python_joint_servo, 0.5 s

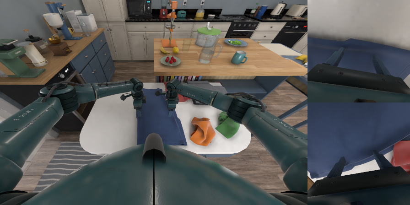R joints 64 19 -83 67 -113 79 -41, 528 -103 847, 0 0 -100, 100 -1 0, 84. L joints 72 17 -97 66 79 -71 -39, 529 92 851, 0 -1 -100, 100 0 0, 84. Torso joints 476. Base. Head 0 49. Camera 107 0 1401, 66 0 -75, 0 -100 0
right.servo_j([1.111, 0.330, -1.444, 1.167, -1.964, 1.374, -0.717])
right.gripper.move(0.084)
left.servo_j([1.259, 0.303, -1.697, 1.148, 1.385, -1.247, -0.679])
left.gripper.move(0.084)
torso.move(0.476)
base.move(0.000, 0.000, 0.000)
head.move(0.001, 0.852)

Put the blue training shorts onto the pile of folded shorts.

right.servo_j([1.091, 0.316, -1.453, 1.129, -1.974, 1.343, -0.734])
left.servo_j([1.251, 0.282, -1.739, 1.111, 1.403, -1.203, -0.687])
torso.move(0.474)
